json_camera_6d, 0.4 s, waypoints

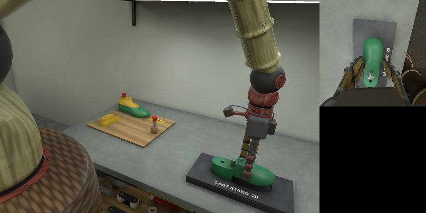R 263 183 685, -4 92 38, -36 34 -87, 63. Camera 495, 4 -92 -38
{"arm": {"position": [0.263, 0.183, 0.685], "rotation": [0.932, 0.172, -0.318, -0.359, 0.339, -0.870], "gripper": 0.063}}

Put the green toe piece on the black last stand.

{"arm": {"position": [0.263, 0.192, 0.689], "rotation": [0.932, 0.171, -0.318, -0.359, 0.339, -0.870], "gripper": 0.055}}
